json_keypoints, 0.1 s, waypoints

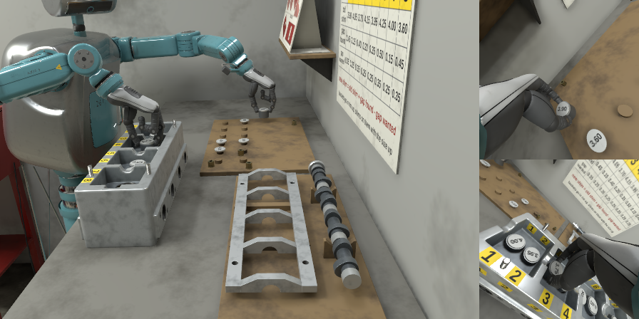R 461 -423 112, 1 0 -100, 99 12 1, 17, tips 15 25 124, 15 69 125, 7 44 63. L 697 49 60, 2 0 -100, -100 4 -2, 18, tips 15 -24 124, 16 -69 125, 7 -45 63. Base. Camera 819 -1305 430, -14 92 -38, 99 14 -4
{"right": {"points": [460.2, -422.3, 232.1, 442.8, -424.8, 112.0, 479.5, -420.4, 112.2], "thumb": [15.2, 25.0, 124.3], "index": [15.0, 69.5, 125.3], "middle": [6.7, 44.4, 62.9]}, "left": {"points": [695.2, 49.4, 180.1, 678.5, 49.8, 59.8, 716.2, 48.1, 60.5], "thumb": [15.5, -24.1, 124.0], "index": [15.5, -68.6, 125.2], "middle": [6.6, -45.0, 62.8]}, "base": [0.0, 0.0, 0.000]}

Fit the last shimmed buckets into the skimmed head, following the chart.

{"right": {"points": [459.3, -423.2, 229.5, 450.6, -423.9, 109.3, 471.7, -421.2, 109.7], "thumb": [16.1, 36.6, 121.9], "index": [16.5, 57.6, 122.7], "middle": [6.7, 44.4, 62.8]}, "left": {"points": [695.9, 49.0, 180.7, 686.0, 49.9, 60.6, 709.2, 48.7, 60.9], "thumb": [16.1, -36.6, 121.4], "index": [17.2, -56.8, 122.6], "middle": [6.6, -45.0, 62.7]}, "base": [0.0, 0.3, 0.000]}
